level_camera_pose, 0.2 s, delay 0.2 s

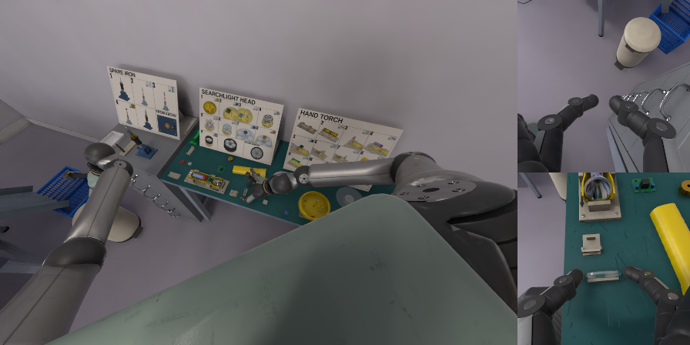R -57 712 352, -62 75 24, 33 -3 94, 48, tips 0 -34 145, 23 103 129, 0 32 147, -23 102 129. L -637 642 312, -51 84 -18, -33 0 94, 12, tips 0 16 145, 23 -102 129, 0 -14 146, -23 -101 131. Base. Head -23 57. Camera 749, 0 84 54, 100 0 0
R486678338438575524533497594048t500500500i500500500m500500500r500500500 L341661328449584482467500594012t500500500i500500500m500500500r500500500 B500500500 E500500

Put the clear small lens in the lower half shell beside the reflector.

R486678338438575524533497594025t500505500i500499501m500492499 Li500500499r500497497
